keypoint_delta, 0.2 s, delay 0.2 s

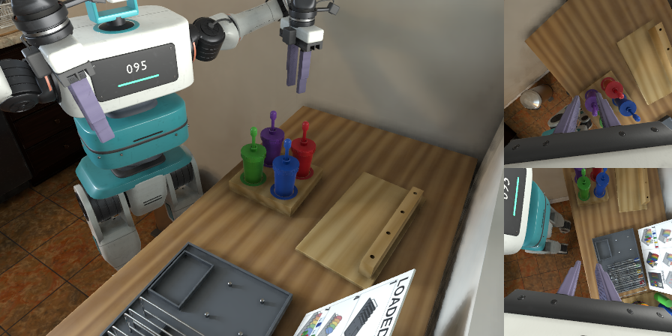R -257 350 553, 15 98 10, 59 0 -81, 36. L 125 468 965, -1 100 0, 47 0 -88, 40. Base. Camera 1578, 0 62 79, 100 -1 0

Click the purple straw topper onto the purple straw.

R500500500 L541475531502500501502500501 B500500500
